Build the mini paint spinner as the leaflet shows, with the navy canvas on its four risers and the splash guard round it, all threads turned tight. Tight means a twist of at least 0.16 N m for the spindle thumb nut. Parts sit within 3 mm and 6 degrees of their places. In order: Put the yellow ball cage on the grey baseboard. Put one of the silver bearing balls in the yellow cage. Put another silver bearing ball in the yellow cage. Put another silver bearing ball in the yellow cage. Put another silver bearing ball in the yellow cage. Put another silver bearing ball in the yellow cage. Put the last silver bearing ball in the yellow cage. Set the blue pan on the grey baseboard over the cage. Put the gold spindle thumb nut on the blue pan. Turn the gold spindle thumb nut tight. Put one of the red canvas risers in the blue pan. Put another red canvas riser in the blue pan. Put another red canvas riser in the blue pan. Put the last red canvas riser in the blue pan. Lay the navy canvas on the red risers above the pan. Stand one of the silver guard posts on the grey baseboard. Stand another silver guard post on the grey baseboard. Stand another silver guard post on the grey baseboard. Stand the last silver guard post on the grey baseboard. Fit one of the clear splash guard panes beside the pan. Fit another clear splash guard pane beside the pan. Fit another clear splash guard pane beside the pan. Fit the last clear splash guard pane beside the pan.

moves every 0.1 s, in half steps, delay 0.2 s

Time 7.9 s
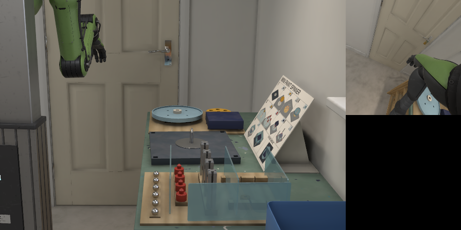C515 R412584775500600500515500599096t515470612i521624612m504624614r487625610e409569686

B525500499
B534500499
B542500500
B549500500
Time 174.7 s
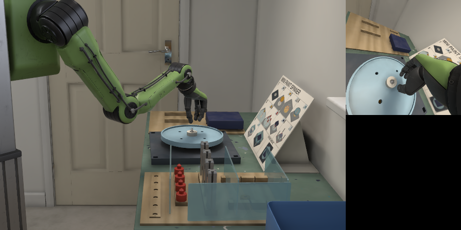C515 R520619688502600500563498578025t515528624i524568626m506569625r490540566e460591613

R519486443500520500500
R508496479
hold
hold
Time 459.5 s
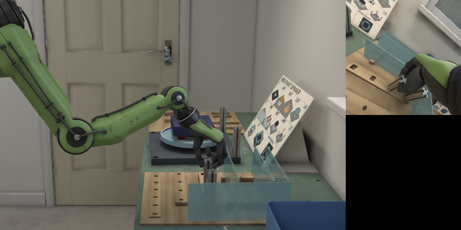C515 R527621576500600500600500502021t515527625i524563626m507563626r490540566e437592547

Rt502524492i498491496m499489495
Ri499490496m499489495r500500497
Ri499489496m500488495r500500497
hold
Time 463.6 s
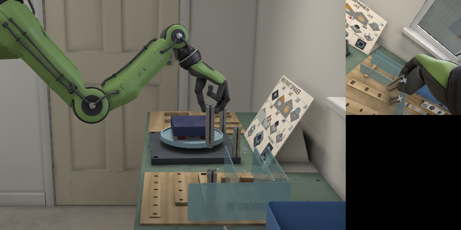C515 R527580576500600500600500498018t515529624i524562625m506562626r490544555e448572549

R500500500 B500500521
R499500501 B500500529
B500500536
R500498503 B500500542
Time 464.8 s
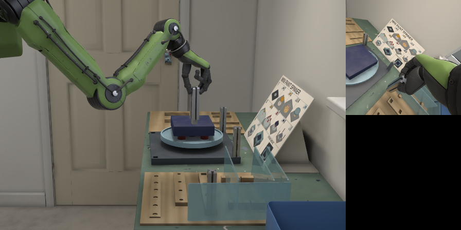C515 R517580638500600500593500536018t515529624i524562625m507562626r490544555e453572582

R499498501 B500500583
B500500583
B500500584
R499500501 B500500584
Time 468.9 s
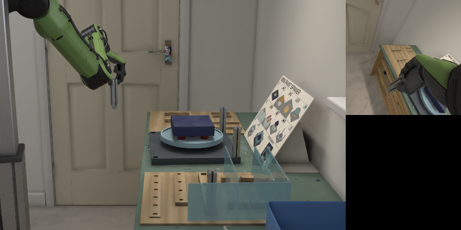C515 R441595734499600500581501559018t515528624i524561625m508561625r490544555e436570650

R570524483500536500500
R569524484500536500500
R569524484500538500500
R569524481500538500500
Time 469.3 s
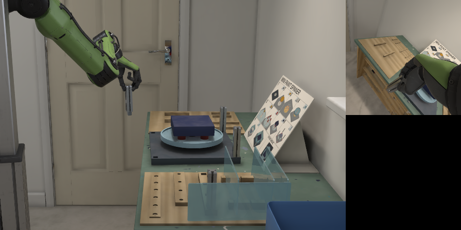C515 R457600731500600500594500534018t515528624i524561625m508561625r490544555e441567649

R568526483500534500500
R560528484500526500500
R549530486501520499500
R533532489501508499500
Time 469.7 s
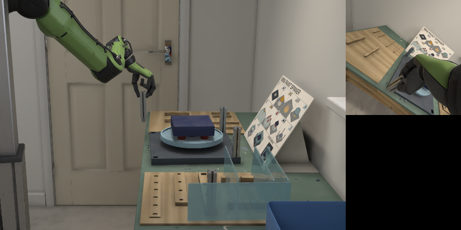C515 R472606727499600500600501507018t515528624i524561625m508561625r490544555e444564651

R519532494
R507520496500498500500
hold
hold
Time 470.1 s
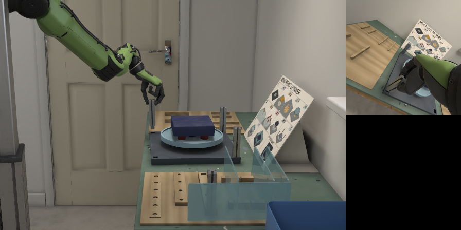C515 R479613725500600500600500499018t515528624i524561625m508561625r490544555e444563651

hold
hold
hold
R501502501497498500500
R501504501496496501500
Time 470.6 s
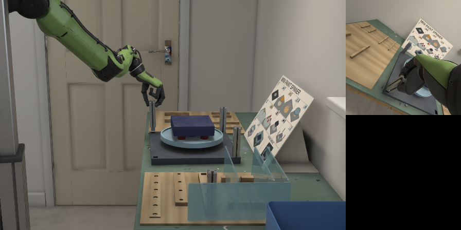C515 R480614725500600500600500500018t515528624i524561625m508561625r490544555e444563651

R501504501494494502500
R501504501496494501500
hold
hold
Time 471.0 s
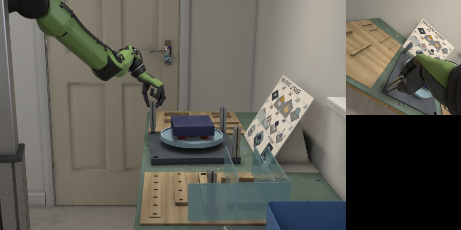C515 R480615725499600497600501503018t515528624i524561625m508561625r490544555e444563652

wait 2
R500500503499500501500
hold
Rt503522493i498492497m498486493
R500504500500502500500
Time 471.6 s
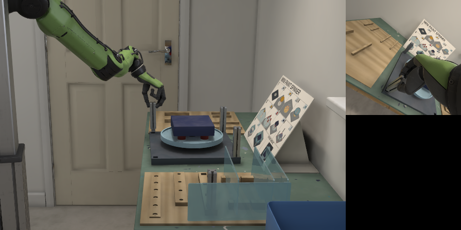C515 R480616726498600496600502504018t515528624i524561625m508561625r490544555e444562653

R501506499
R500506500500500500500
R499508499
R499510499500500500500
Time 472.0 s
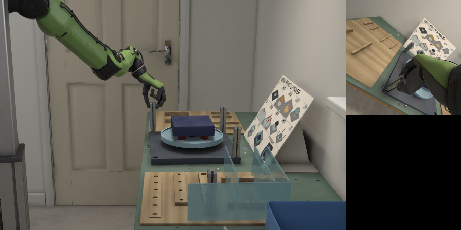C515 R480616726498600496600502503018t516528624i523562625m507561625r490544555e443562653

R500510497
R501510499t500522493m499488494
hold
hold
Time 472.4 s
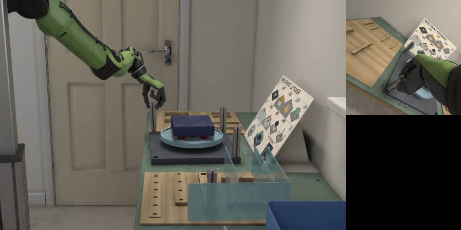C515 R480617726498600497600502503018t517528624i523562625m506560624r490544555e443562653

R500510497
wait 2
R500504497
R500498497
R501492499
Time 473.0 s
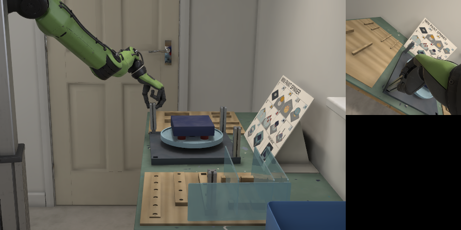C515 R480617726498600497600503503018t516528624i523562625m506560624r490544555e443562653

R501488499499500499500t499522493i500492498m499488495
hold
R499494499
hold
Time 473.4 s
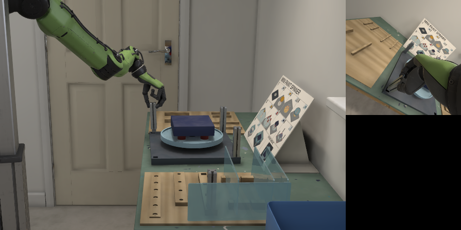C515 R480616726498600496600502503018t516528624i523562625m506561624r490544555e443562653

hold
hold
R499500501500496500500
R497500503501492499500
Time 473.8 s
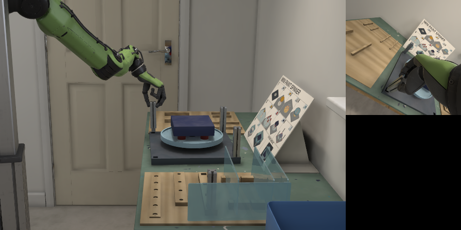C515 R480615726498600496600502503018t515528624i524562625m506561625r490544555e444562653

R496502504501492499500
R496500504501492499500
hold
hold
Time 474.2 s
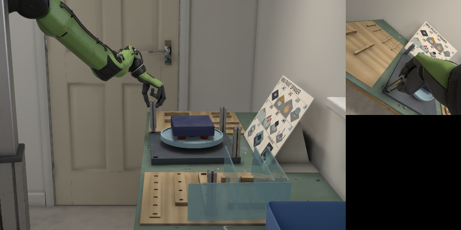C515 R480615726499600496600501508018t515528624i524562625m506561625r490544555e444563652

R500500500
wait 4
R499500501
R499502501
R499506499
R499508499
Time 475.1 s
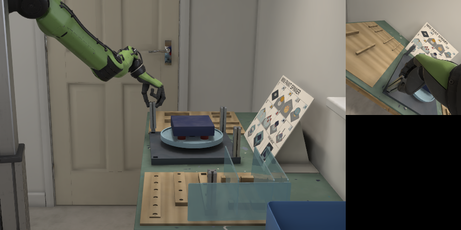C515 R480616727499600497600501510018t515528624i524562625m506561625r490544555e444563652

R500508500
R500508500500500500500
R500506500
hold
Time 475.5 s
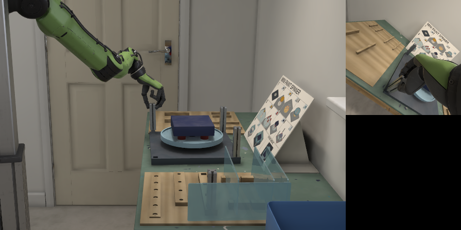C515 R480617727499600497600501510018t515528624i524562625m506561625r490544555e443563652

hold
hold
R500510500503498500500
R501520499
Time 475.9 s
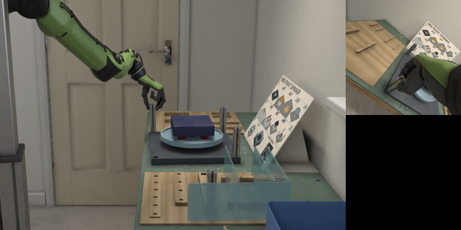C515 R480618726499600497600501510018t515528624i524562625m506561625r490544555e443563652

R500516497
hold
hold
R500504500t500511497i499495499m500493497
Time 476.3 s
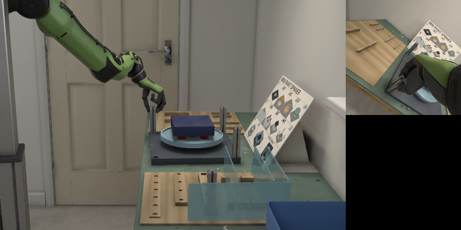C515 R480621726499600498599501511018t514528624i524562625m506561625r490544555e443564651

Rt499500500i500499500m500499500
Rt500498500i500502500m500501500
Rt500498500i500503500m500503500
Rt500497500i500504500m500504500
Rt500493500i500508500m500510500r500499502
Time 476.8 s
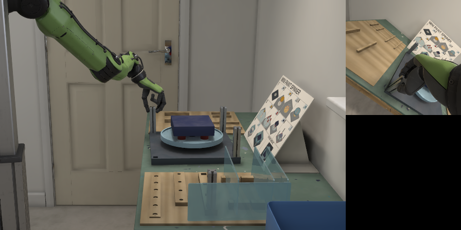C515 R480621726499600498599502511022t514526625i524563625m506562625r490544555e443564651

Rt501494500i500509500m500510500r500497506
Rr500497507
Rr500498506
Rr500500505
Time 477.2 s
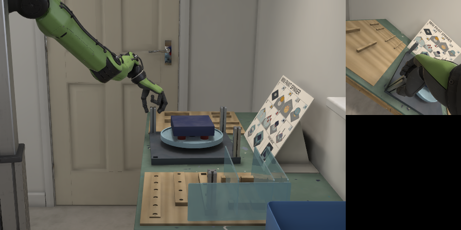C515 R480621726499600498599502511036t514520625i524571625m506571625r490542558e443564651

hold
Rm501500500r500500502
hold
hold
R500484500500506500500
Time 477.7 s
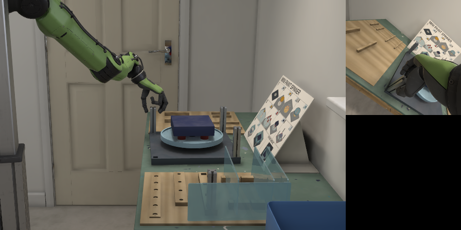C515 R480621726499600498599502511040t515519624i524574626m506574625r490541565e443564651

R500468500500512500500
R499452501500516500500
R499446501499518501500
R500450500500516500500
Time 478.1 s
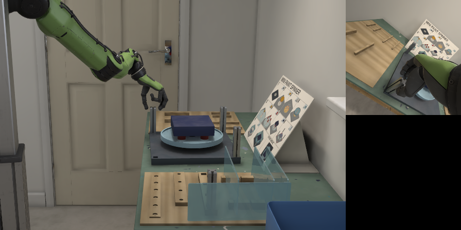C515 R480617726499600498600502505040t515519624i524574626m507574625r490540566e443563652

R501464499500512500500
R500482497
hold
hold
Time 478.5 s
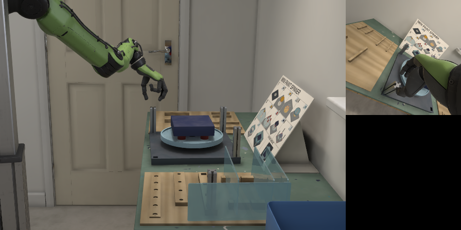C515 R480608727498600498600502494040t515519624i524574626m507574625r490540566e444560654

hold
B500500502
B500500506
B500500508
B499500505
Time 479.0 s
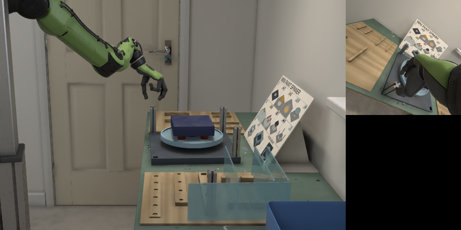C515 R480607727498600498600502494040t515519624i524574626m507574625r490540566e444560655

B494500501
B485500500
B475500500
B466500500
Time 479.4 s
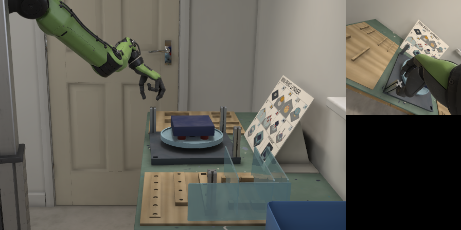C515 R478608727498600498600502496040t515519624i524574626m507574625r490540566e443560655

B458500500
B451500500
B445500500
B439500501
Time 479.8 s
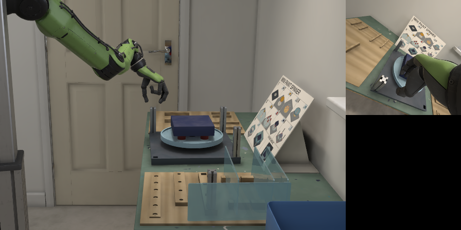C515 R481608714498600498600502496040t515519624i524574626m507574625r490540566e447560642

B435500501
B432500501
B430500501
B431500501
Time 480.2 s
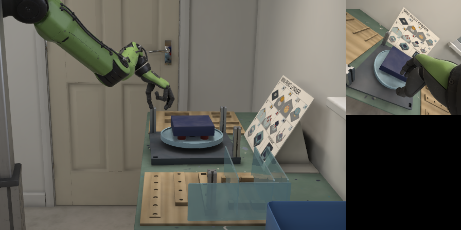C515 R487608689498600498600502496040t515519624i524574626m507574625r490540566e453560617

B432500500
B435500500
B438500501
B443500501
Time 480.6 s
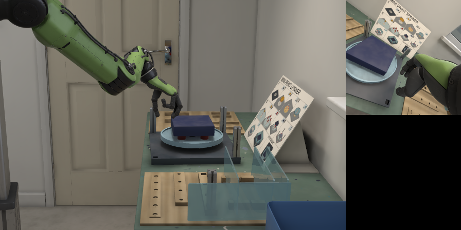C515 R495607656498600498600502496040t515519624i524574626m507574625r490540566e460560588

B450500501
B457500500
B465500500
B473500500
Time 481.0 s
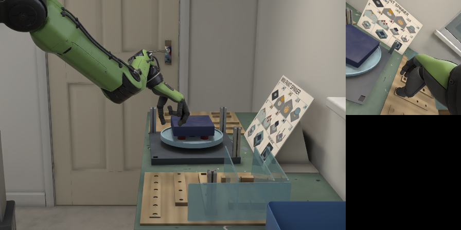C515 R500607636498600498600502496040t515519624i524574626m507574625r490540566e465560564

B482500500
hold
B499500494
B500500482
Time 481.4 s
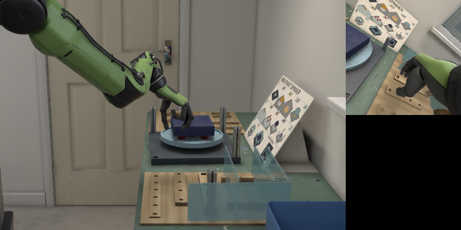C515 R503607623498600498600502496040t515519624i524574626m507574625r490540566e468560552

B500500466
R504498496 B500500452
R506498495 B500500441
R501500499500502500500 B500500433
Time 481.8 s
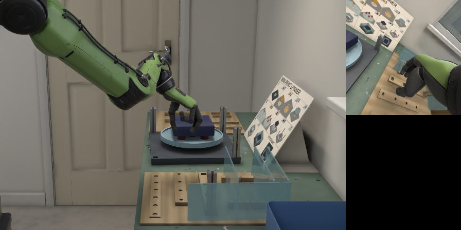C515 R512608616498600498599501490040t515519624i524574626m507574625r490540566e472560547

R500500500 B500500428
B500500428
B500500430
B500500437
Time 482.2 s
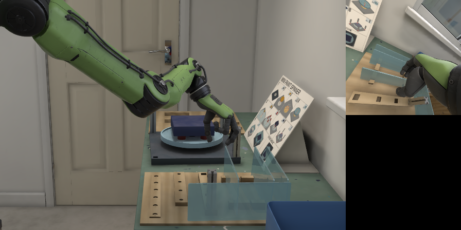C515 R535607591498600498596502471040t515519624i524574626m507574625r490540566e484560529

B500500445
R497500503 B500500458
B500500472
B500500487
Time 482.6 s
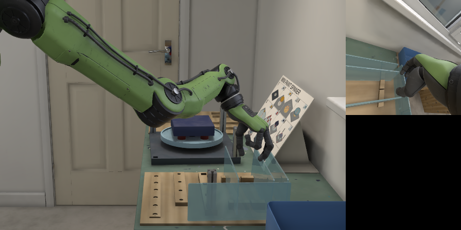C515 R556607557497600499588502452040t515519624i524574626m507574625r490540566e493560509

R497498503500498500500
hold
hold
hold
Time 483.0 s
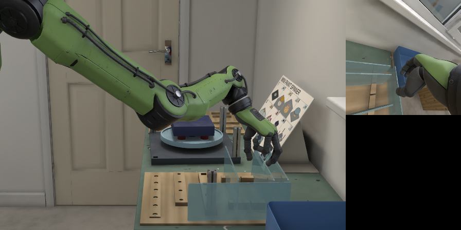C515 R559607551497600499586502449040t515519624i524574626m507574625r490540566e494560503

hold
R479502503500498500500
R456504507501494499500
R433508512500488497500
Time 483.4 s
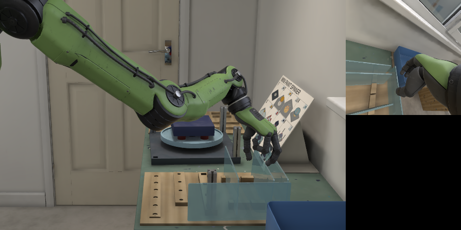C515 R558607551497600499586502450040t515519624i524574626m507574625r490540566e494560503

R420508512501480499500
R419508511500472500500
R426508510500468500500
R437508510501466499500
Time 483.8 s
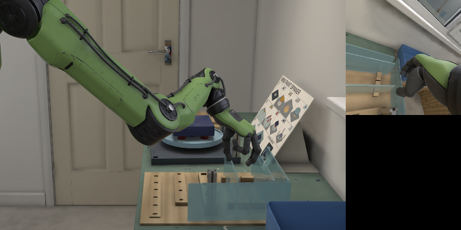C515 R543609554499600500592500460040t515519624i524574626m507574625r490540566e490566497

R446508511501468499500
R457506509500476500500
R471504507500484500500
R486504505500492500500
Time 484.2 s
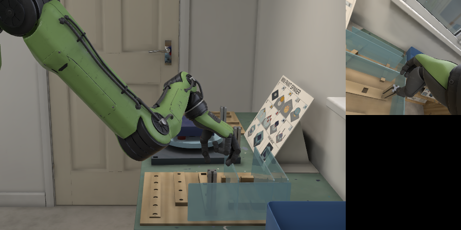C515 R532610555501600500598499481040t515519624i524574626m507574625r490540566e486572488

hold
hold
hold
hold
R499504501500494500500
